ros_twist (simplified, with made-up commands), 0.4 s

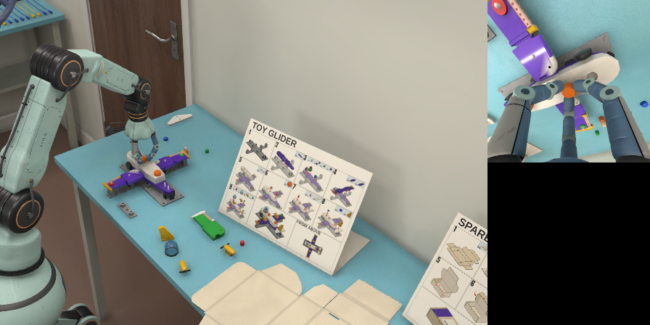R 430 150 74, 0 0 -100, 84 55 0, 17, tips 0 -16 146, 14 8 146, -15 9 146. Base. Camera -409 -1443 1300, 51 64 -57, 79 -62 0

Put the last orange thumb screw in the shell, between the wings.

twist: {linear: {x: -0.001, y: 0.001, z: -0.001}, angular: {x: 0.00, y: 0.00, z: -2.18}}
gripper: {position: 0.002}
thumb: {thumb_x: 0.000, thumb_y: 0.000, thumb_z: 0.000}
index: {index_x: 0.000, index_y: 0.000, index_z: 0.000}
middle: {middle_x: 0.000, middle_y: 0.000, middle_z: 0.000}
cmd_vel: {linear: {x: 0.000, y: 0.000}, angular: {z: 0.000}}
